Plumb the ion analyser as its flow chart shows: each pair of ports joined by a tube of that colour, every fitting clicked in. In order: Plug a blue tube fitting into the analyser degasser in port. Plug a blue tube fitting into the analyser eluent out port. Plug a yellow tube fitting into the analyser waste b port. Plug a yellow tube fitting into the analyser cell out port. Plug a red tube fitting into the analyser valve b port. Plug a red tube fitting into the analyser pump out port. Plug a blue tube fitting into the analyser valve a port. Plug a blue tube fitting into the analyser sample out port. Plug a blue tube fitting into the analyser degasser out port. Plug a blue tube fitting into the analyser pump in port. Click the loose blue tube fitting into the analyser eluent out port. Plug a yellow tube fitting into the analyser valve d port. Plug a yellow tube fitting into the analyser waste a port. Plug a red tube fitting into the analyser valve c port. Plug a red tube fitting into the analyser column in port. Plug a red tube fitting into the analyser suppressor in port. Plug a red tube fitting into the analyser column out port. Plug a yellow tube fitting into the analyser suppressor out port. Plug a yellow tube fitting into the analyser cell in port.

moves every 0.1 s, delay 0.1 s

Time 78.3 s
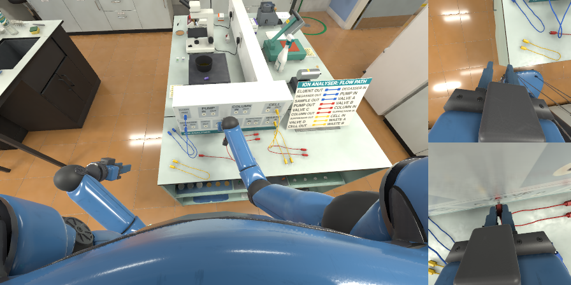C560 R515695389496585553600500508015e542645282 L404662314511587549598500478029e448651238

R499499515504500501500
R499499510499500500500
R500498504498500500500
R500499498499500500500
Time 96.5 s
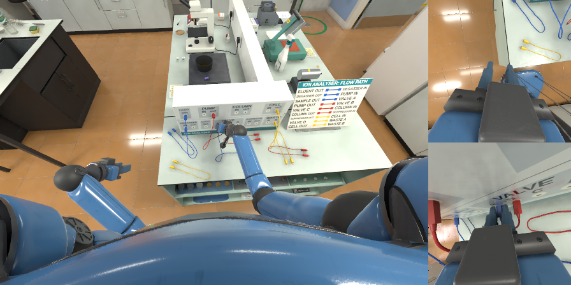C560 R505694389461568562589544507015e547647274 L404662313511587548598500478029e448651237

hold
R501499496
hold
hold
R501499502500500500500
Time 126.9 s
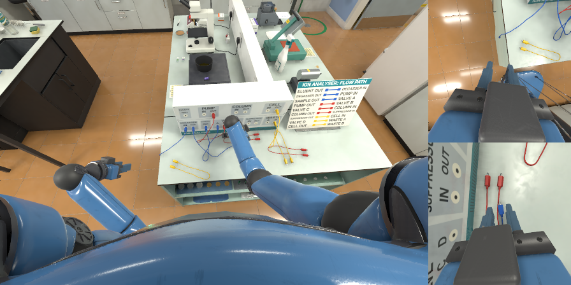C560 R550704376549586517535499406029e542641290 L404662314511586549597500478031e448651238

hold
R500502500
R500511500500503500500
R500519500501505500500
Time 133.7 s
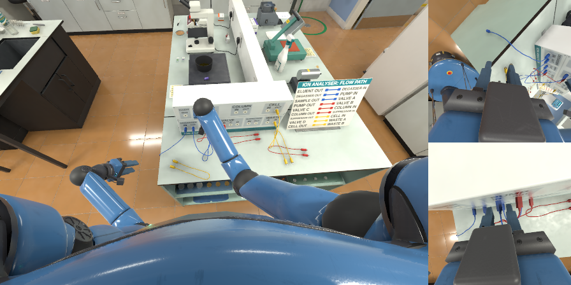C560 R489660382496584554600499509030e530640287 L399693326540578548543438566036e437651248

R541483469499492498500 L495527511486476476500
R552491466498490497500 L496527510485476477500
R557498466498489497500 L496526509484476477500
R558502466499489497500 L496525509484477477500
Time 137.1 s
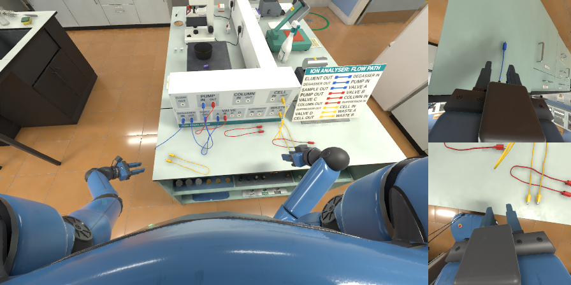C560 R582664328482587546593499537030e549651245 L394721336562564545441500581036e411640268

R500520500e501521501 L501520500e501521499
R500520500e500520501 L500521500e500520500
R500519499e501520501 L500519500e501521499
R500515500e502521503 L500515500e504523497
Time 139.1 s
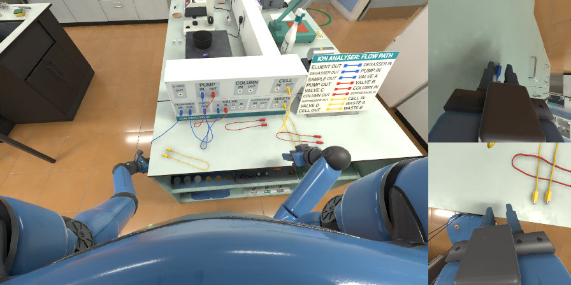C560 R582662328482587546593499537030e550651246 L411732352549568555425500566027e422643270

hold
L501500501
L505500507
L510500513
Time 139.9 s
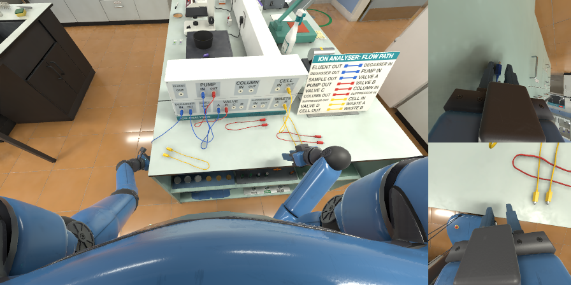C560 R582662328482587546593499537030e551651247 L414732357549569554426500567027e423642274

R502501502499500501500
hold
hold
hold
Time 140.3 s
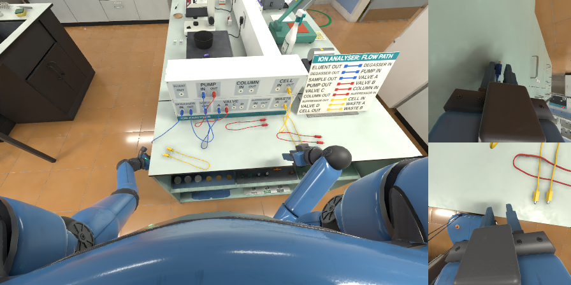C560 R582662328482587546593500537030e551651247 L415731357549569554426500567015e423642274

L507502502
L503499500500500499500
L498488495
L493476489
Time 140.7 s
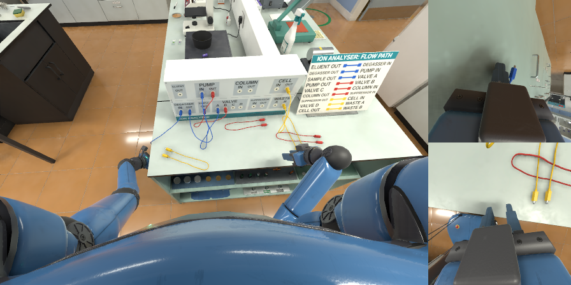C560 R582662328482587546593500537030e551651246 L415731358548568555425500566000e424643271

L493481490
hold
L499499500
hold
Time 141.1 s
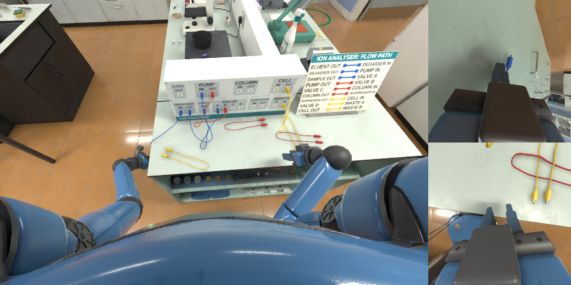C560 R582662328482587546593500537030e550651247 L413725355548568555425500566000e426645267

hold
hold
hold
hold
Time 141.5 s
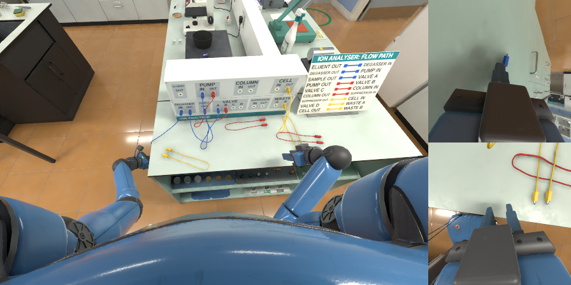C560 R582662328482587546593500537030e550651246 L413725355549568555425500566000e426645267

hold
hold
hold
hold
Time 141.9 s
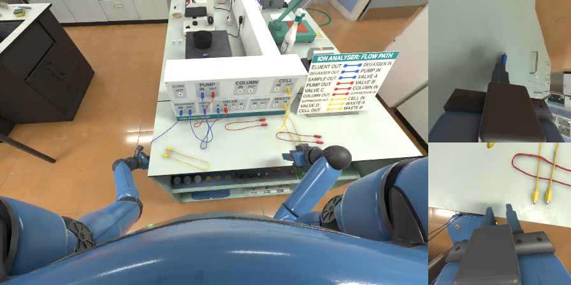C560 R582662328482587546593500537030e550651246 L413725355549568555425500566000e426645267

hold
hold
hold
hold
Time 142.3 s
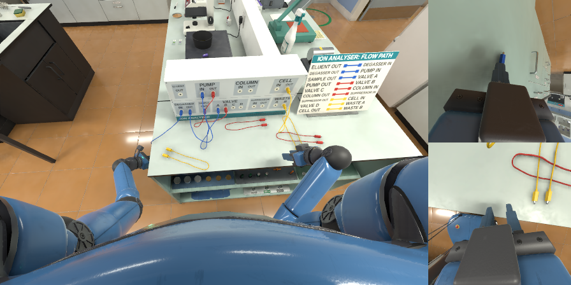C560 R582662328482587546593500537030e550651247 L413725355549568555425500566000e426645267

hold
hold
hold
hold
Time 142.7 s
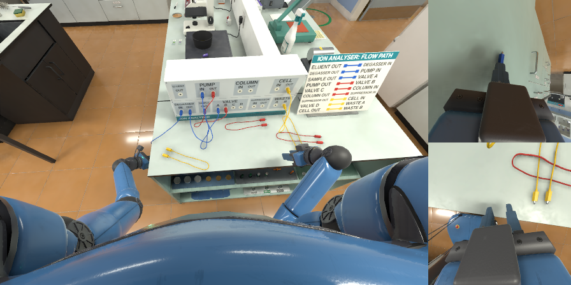C560 R582662328482587546593500537030e550651247 L413725355549568555425500566000e426645267

hold
hold
hold
hold
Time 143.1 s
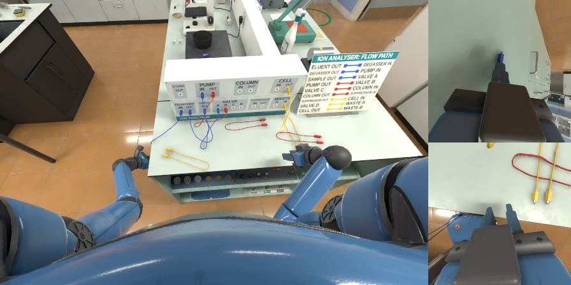C560 R582662328482587546593500537030e550651246 L413725355549568555425500566000e426645267

R505495505502500499500 L498494500500504501527
R512487511504501497500 L496486501501510503500
R523476518506502495500 L493475504501519504500
R531466525509503493500 L491465505501526504500
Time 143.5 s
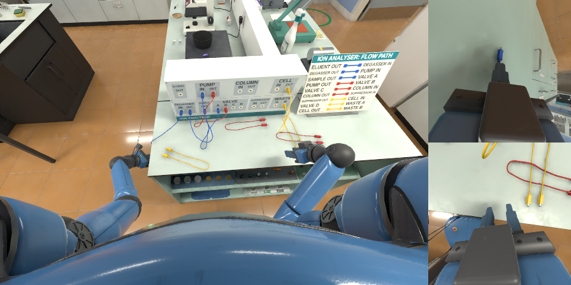C560 R586658331485586549593496536030e552651249 L412721355552569550433497574000e425645268

R535460527510503492500 L489458504500529502500
R536456526510503491500 L490456503499529500500
R536452523510503491500 L491456503498526498500
R535452520510503491500 L493461502497522496500
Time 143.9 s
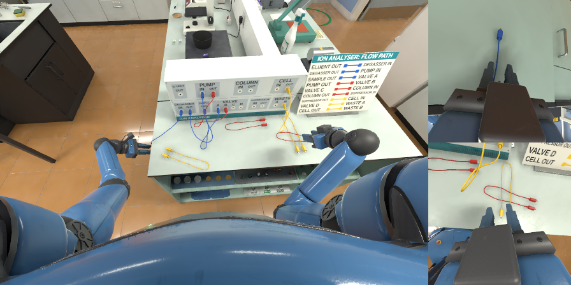C560 R601640342498578562593479530030e563650261 L407703357566570525469496595027e415637280

R531455516510503492500 L495472502497515497500
R525460513508503493500 L497482501498509498500
R517471508506502494500 L499491500
R510482504
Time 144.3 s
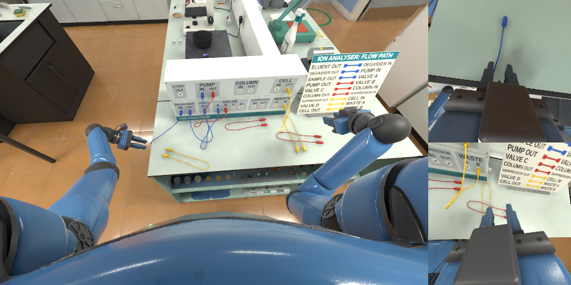C560 R614621349509570571591465523030e575645273 L405692358572568509488500599027e408626291

R504492501502501499500
hold
R500500500
hold
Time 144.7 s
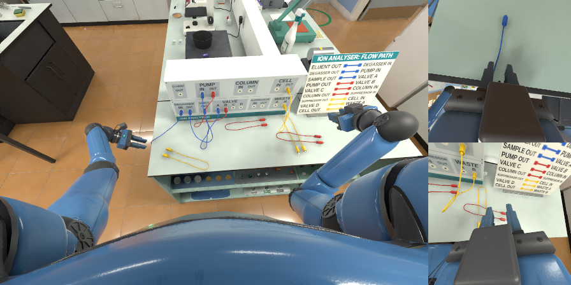C560 R616618350511568573591463521030e577644275 L405692358573568509488500599027e408626292

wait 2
R500501500 L500501499
R500506500e500506500 L500506499e499504501
R500512500e501512501 L500512500e499511501
R500518500e501518501 L500517500e499517501
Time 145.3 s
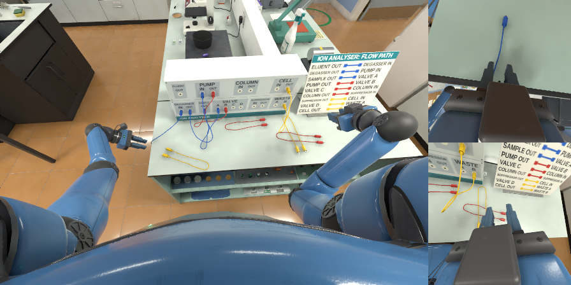C560 R616618350511567573591463521030e577644274 L405692358573568509488500599027e407626292

R500522500e499521499 L500522500e498517502
R500524500e497521497 L500524500e498516503
R500522499e498520498 L500521500500500500500e498516502
R500519499e500519500 L500519500e499518501
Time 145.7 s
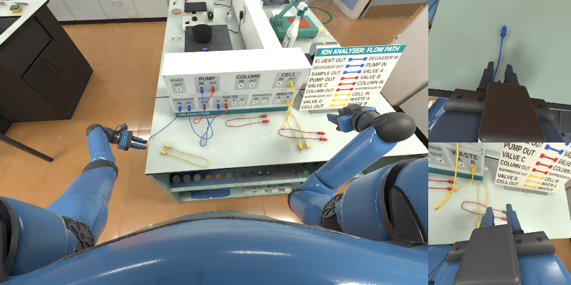C560 R616620350511568573591463521030e576646273 L405694357573568508488500599027e407626293

R500517500e501519502 L500518500e500520500
R500519500e501519501 L500518500e500521500
R500520500e500520500 L500519500e500520500
R500520500e500520500 L500520500e500519500
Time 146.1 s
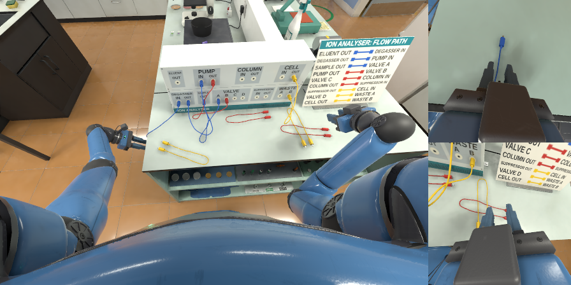C560 R616620350511568573591463521030e576646273 L405694357573568508488500599027e407626293

R500518500e501519501 L500519500e500520500
R500519499e500520500 L500519500e500520500
R500519499e500520500 L500519500e500520500
R500519500e501520501 L500519500e500520500
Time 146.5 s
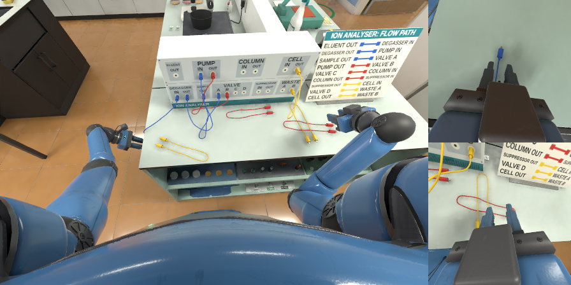C560 R616620350511567573591463521030e576645273 L405694358573568508488500599027e407624293

R500519500e501520501 L500519500e500521499
R500520500e501520501 L500519500e500521499
R500517500e502519502 L500517500e501522498
R500511500e504515504 L500512500e502521497
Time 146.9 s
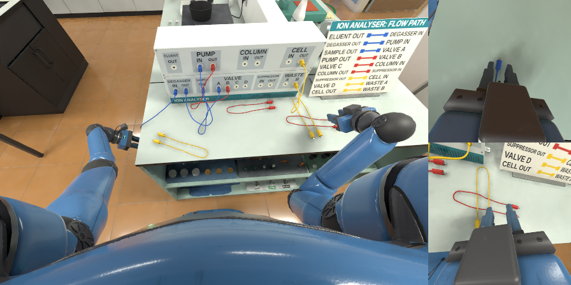C560 R616619350511568573591463521030e577645274 L405693358573568508488500599027e407626292

R500505500e503508503 Le501512498
hold
L500500499
hold
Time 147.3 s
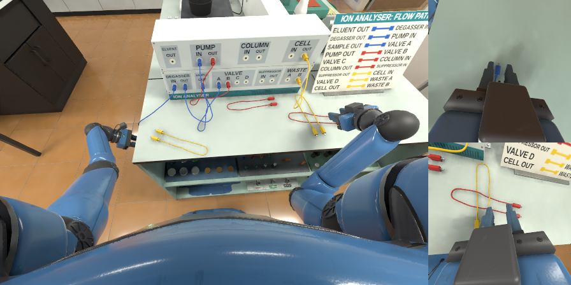C560 R616618350511567573591463521030e578644275 L405691358573568508488500599027e408626292

hold
L513501501
L524501503
L524501502
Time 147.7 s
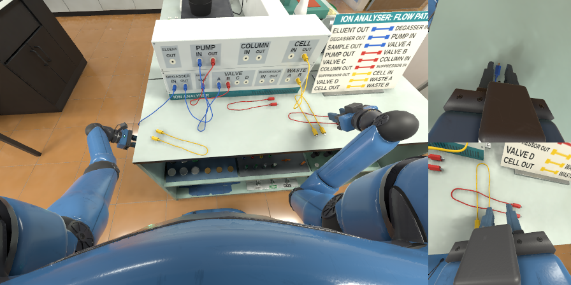C560 R616618350511568573591463521030e578644275 L409692358573568508488501599027e411629290

L518500502
L511500501
L505500501
hold
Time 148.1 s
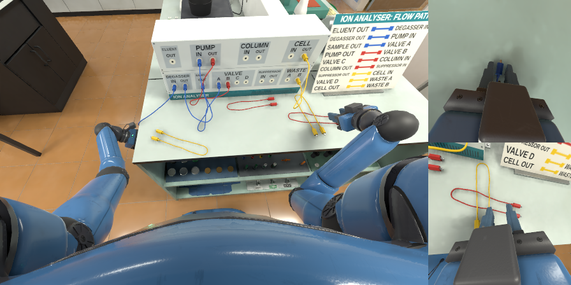C560 R616618350511568573591463521030e577644275 L416692359573568508488500599027e415631289

hold
L500499500501501500473
hold
L500500500500500500500
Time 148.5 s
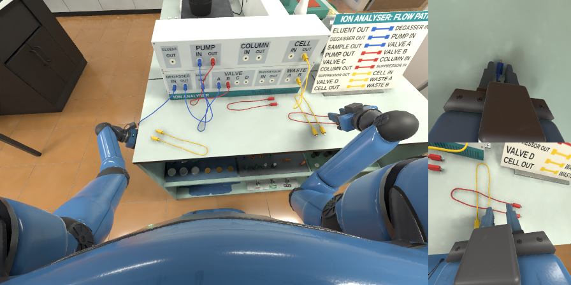C560 R616618350511567573591463521030e577644275 L416692359573568508489500599027e415631289

hold
hold
hold
L498498499
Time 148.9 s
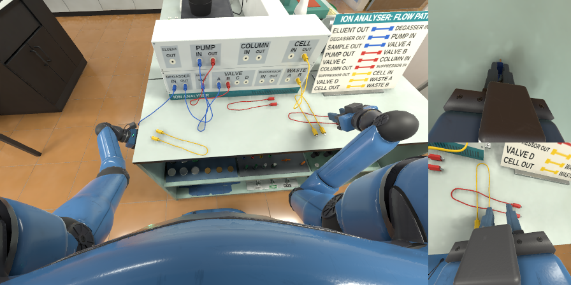C560 R616618350511567573591463521030e577644275 L416692359573568508489500599013e415631289

L486489498
L476481497
L482486498
L494495499
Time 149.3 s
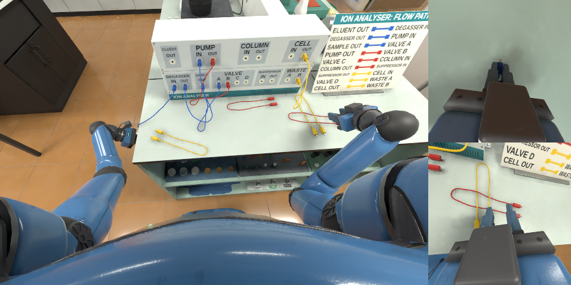C560 R616618350511567573591463521030e577644275 L409687358573568509489500599013e411630289

hold
hold
hold
R499497499 L500498500
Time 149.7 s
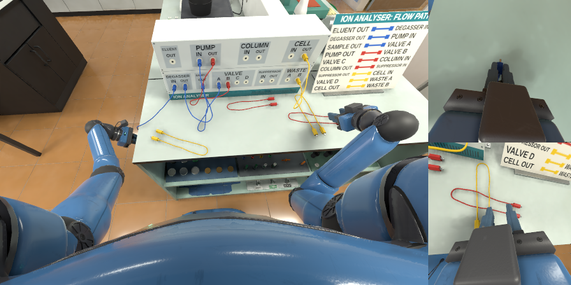C560 R616618350511568573591463521030e577644275 L409687358573568508489500599013e411629289

R500494499e500494500 L500494500e500494500
R500490500e499489499 L501490500e500489500
R500487500e499485499 L501487500e500485500
R500483500e500483500 L500483499e500482500
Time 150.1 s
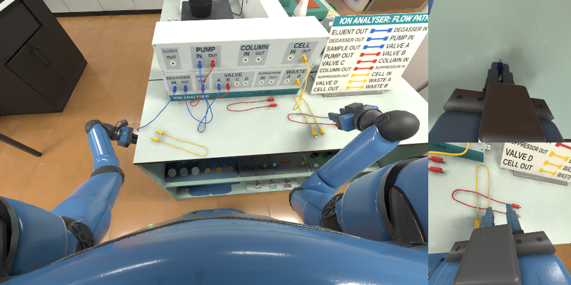C560 R616618350511567573591463521030e578644275 L409686358573568508489500599013e411630289

R500479500e501480501 L500479500e500480500
R500476499e502478502 L500476500e500480499
R500475499e503478503 L500475500e501481499
R500478500e502479502 L500477499e500481499
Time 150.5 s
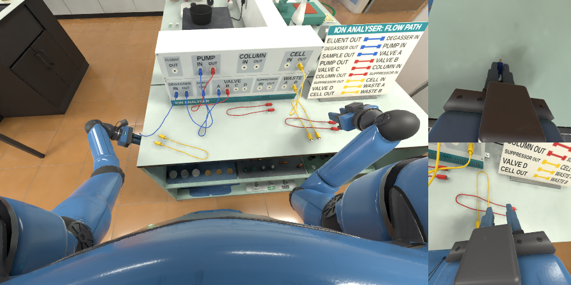C560 R616617350511567573591463521030e578644275 L409686358573568508489500599013e411630289

R500479500e501479501 L500479499e500480500
R500479500e500479500 L500479500e500479500
R500479500e500479500 L500479500e500479500
R500479500e500479500 L500479500e500479500
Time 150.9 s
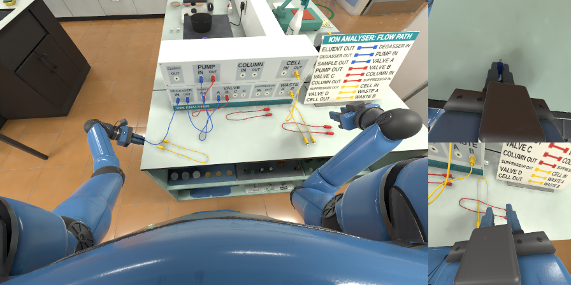C560 R616616350511568573591463521030e579643276 L409685358573568508489500599013e411630289

R500480500e499480499 L500480500e500479500
R500480499e500480500 L500480500e500479500
R500481499e500480500 L500480500e500480500
R500481500e500480500 L500480500e500480500
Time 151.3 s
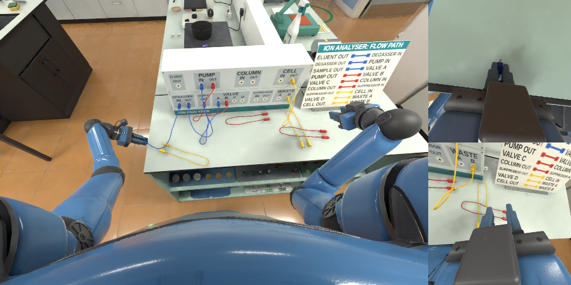C560 R615616350511568573591463521030e579643276 L409685358573568508489500599013e411630289

R500479500e501480501 L500479499e500480500
R500479500e500480501 L500480499e500480500
R500480500e500480500 L500481500e500479500
R500481500e499480499 L500481500e500479501
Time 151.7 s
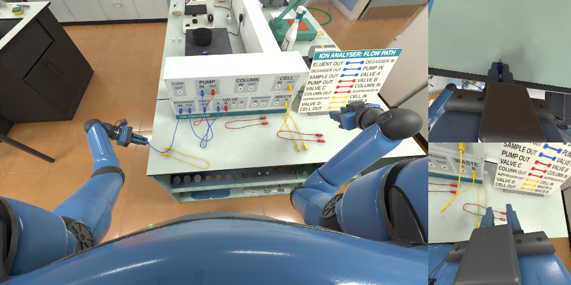C560 R616616350511568573591463521030e579643276 L409685358573568508489500599013e411630289

R500480500e500480500 L500479500e500479500
R500480499e500480500 L500479500e500480500
R500479499e501480501 L500479500e500480500
R500480500e500480500 L500481500e500480500
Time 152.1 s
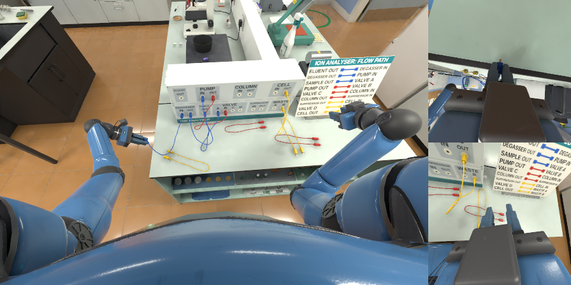C560 R616616350511568573591463521030e579643276 L409685358573568508489500599013e411630289

R500480500e500480500 L500480500e500480500
R500480500e500480500 L500480499e500480500
R500480500e500480500 L500480499e500480500
R500480500e500480500 L500479500e500480500
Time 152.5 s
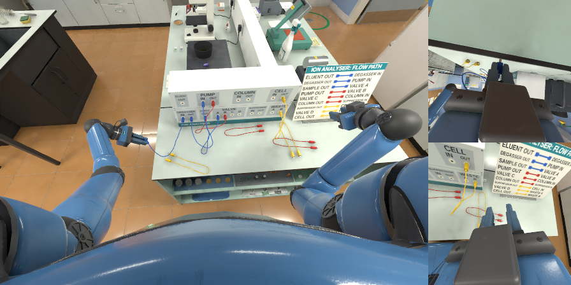C560 R616616350511568573591463521030e579643276 L409685358573568508489500599013e411630289

R500480499e500480500 L500480500e500480500
R500481499e500480500 L500481500e500480500
R500481500e500480500 L500480500e500480500
R500480500e500480501 L500479500e500480500
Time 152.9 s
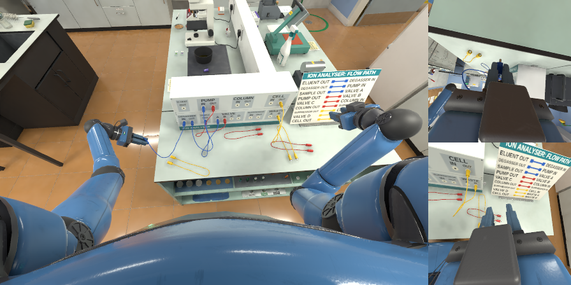C560 R616616350511568573591463521030e578643276 L409685358573568508489500599013e411630289

R500479500e500480500 L500480500e500480500
R500482500e499481499 L500482499e500480500
R500486500e497482497 L500485499e499479501
R500490499e497486497 L500490500e499483501
